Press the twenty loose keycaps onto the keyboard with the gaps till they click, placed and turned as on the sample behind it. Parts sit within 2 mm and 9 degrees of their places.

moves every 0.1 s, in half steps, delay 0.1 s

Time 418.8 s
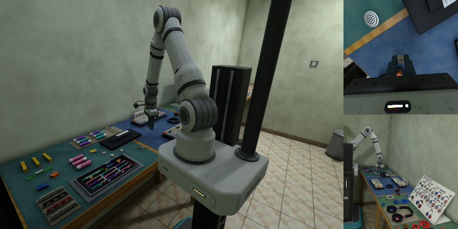C521 R477611487500600500447500585017e497470448

R609516540502458499500
R592532533502470499500
R556540520501482497500
R522540511499490498500
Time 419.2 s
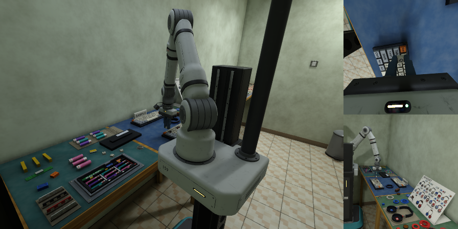C521 R500614494499600500424500565017e510472455

R502526504
hold
R500500500
hold
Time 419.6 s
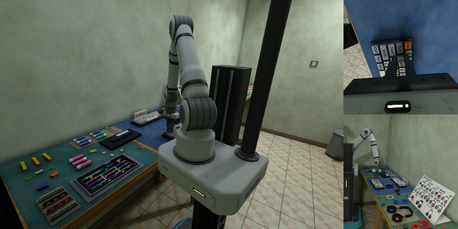C521 R503620496500600500421500561017e511476460

R500500500500500500510
R500500500500500500505
hold
hold
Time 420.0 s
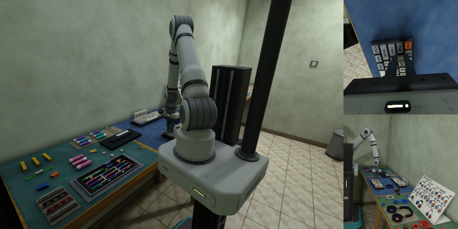C521 R503620496500600500421500561022e511476460

hold
hold
R500498500
R500496500500500500484
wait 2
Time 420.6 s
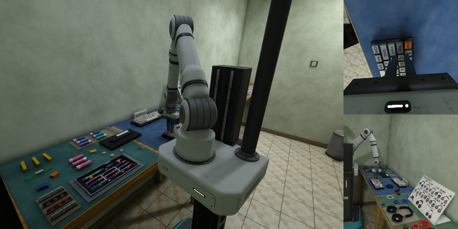C521 R503619496500600500421500561013e511475459

hold
hold
R500506500
R500514500
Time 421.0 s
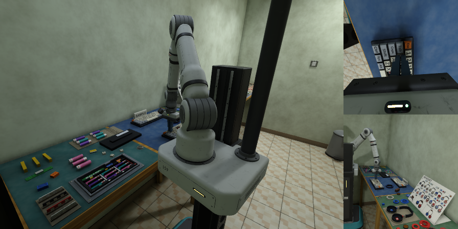C521 R503619496500600500421500561002e511475459

R500514500
R498516501
R498518501500500500500
R498520501
hold
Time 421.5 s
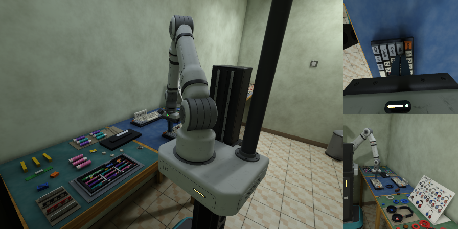C521 R503620496500600500421500561002e511476460

hold
R497496499500500500523
R490472494
R462452475503504501500
R433448454503506501500
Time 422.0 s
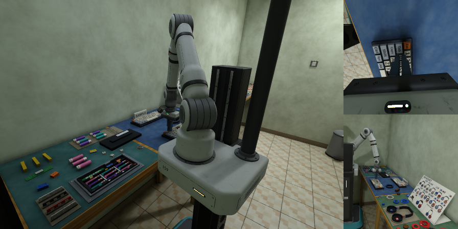C521 R501616495500600500421500561009e511474458

R408468437500510500500
R397488432500512500500
R393498430500514500500
R392500428498514501500
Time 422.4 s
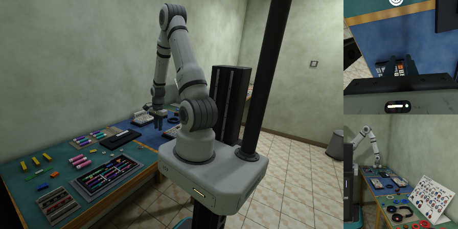C521 R484611484500600501425500566025e501468447

R392502428498514501500
R393502430500516500500
R393500430500516500500
R392500428498514501500
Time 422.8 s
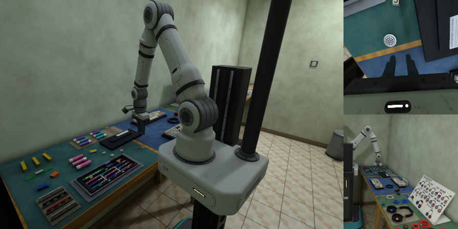C521 R459611467501600501434500575025e487468438

R390500429498514501500
R390500429498514501500
R390500429501514502500
R393502430501514502500
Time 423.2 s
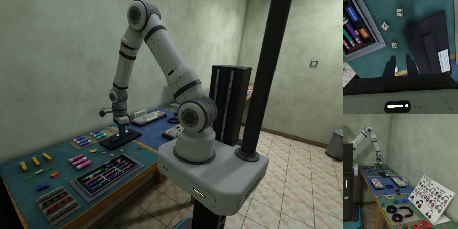C521 R438611454501600500441500581025e475471429

R403514436498512501500
R415528445498510501500
R447538467498506501500
R476538485
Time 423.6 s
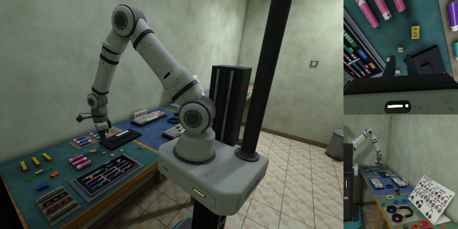C521 R416615440501600500449500586025e463476421

R495524498
hold
hold
hold
R510518506500502500500
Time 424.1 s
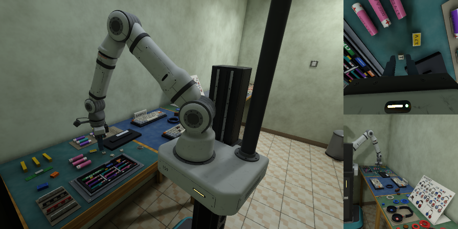C521 R414619439500600500449500586025e459481421

R516536510
R515542508500502500500
R506536503
R503524501
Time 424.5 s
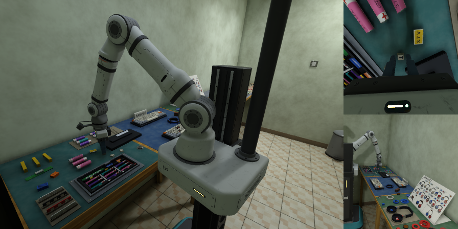C521 R417624440500600500450500587025e457484423

R500512500
hold
hold
R500502500500500500490
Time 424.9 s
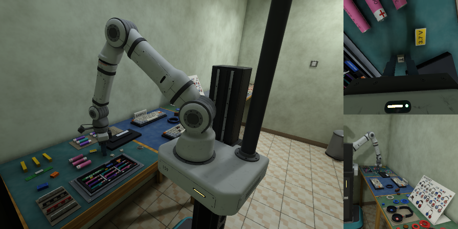C521 R417628441500600500450500587025e455486424

hold
hold
hold
hold
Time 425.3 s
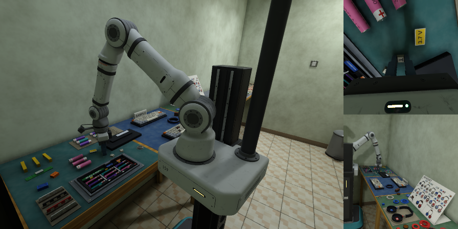C521 R417628441500600500450499587017e455486424

hold
R502476499499500498491
R505448502
R524422519500498500500
R549416538500494500500
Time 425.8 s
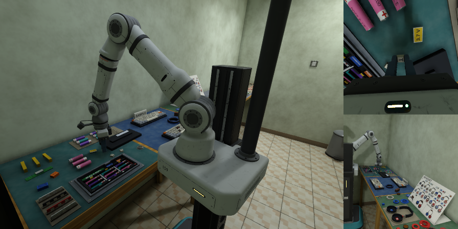C521 R418621441500600500450500587017e458482423

R578442558500490500500
R598476571500490500500
R607496579500488500500
R608500581499486498500
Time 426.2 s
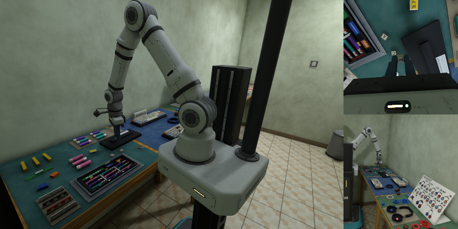C521 R435611454499600500445500583017e473472427

R608500581501486497500
R608500581502486499500
R608502581502486499500
R608502581500488500500
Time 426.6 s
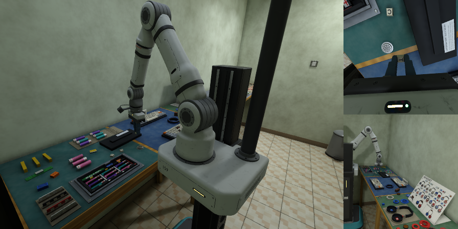C521 R459610470500600500436500577017e485469437

R608500581500488500500
R608500581502486499500
R609500583502486499500
R609502583502486499500
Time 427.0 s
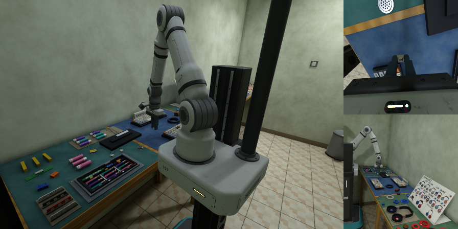C521 R479610485499600500430500572017e499469447

R609502583501486497500
R605504580501488497500
R598516575500490500500
R586530565500492500500
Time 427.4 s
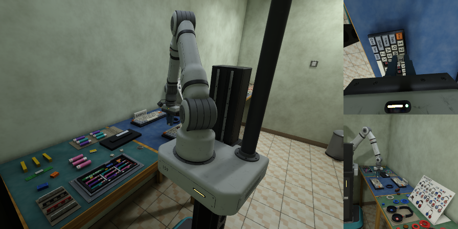C521 R502611502500600500424500565017e512472456

R554540544502494499500
R521542518
R502528504
R500510500
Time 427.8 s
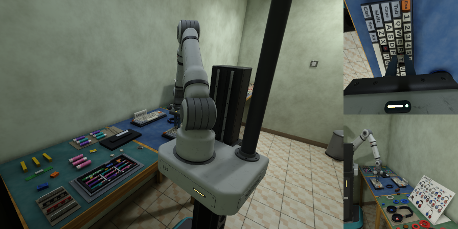C521 R515618511500600500421500561017e519479464

hold
R500500500
hold
R498502501
R498502501500498500500
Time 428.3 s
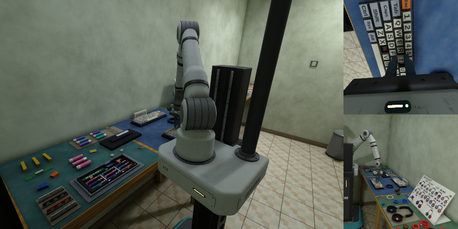C521 R515619511500600500421500561017e519480465

hold
hold
hold
R499500498500500500510
R499500498500500500505
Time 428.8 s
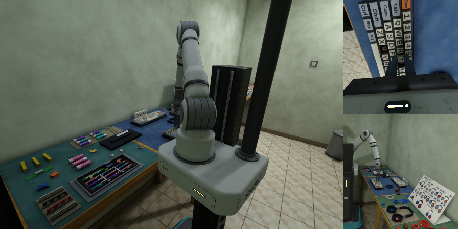C521 R514620511500600500420500560017e519480466

hold
hold
hold
hold
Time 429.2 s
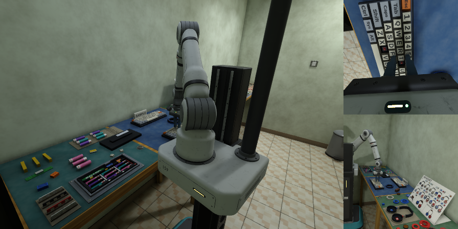C521 R514620511500600500420500560022e519480465

hold
hold
R500498500
R500494500500500500484
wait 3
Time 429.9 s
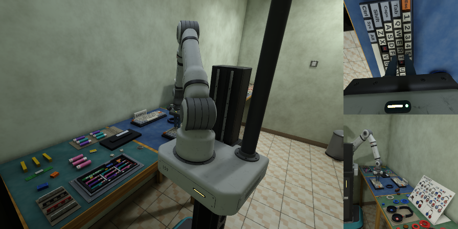C521 R514619511500600500420500560013e519479465

hold
hold
R500502500
R500508500
R500514500
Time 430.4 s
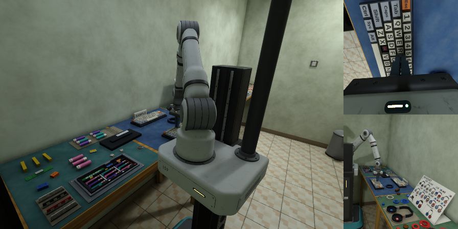C521 R514619511500600500420500560002e519479465

R500516500
R500520500
R500522500
R500522500
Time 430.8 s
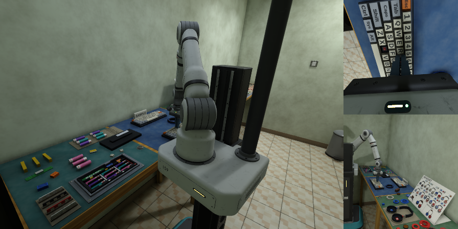C521 R514620511500600501420499560002e519480466

hold
hold
R497498499500502500523
R493474495
R468452474500508500500
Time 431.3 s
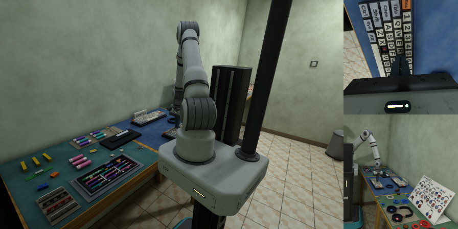C521 R514620511500600500421500561003e519480465

R443446447500514500500
R420466429500522500500
R409488421500530500500
R406498416500536500500
